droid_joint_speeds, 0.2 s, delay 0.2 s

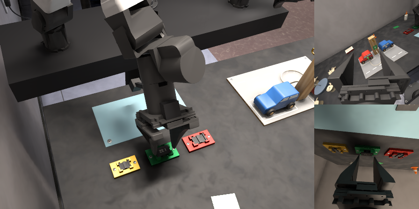R joints 23 16 126 2 106 21, 439 -176 34, 62 -4 -78, 6 100 0, 41. L joints -55 -51 171 16 20 120, 281 315 199, 91 -34 -25, -40 -88 -26, 75. Camera 680 -345 522, -55 33 -77, 44 89 6

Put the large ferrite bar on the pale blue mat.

[-0.01, 0.03, 0.01, -0.04, -0.01, 0.00, 0.45, 0.00, 0.00, 0.00, 0.00, 0.00, 0.00, 0.00]
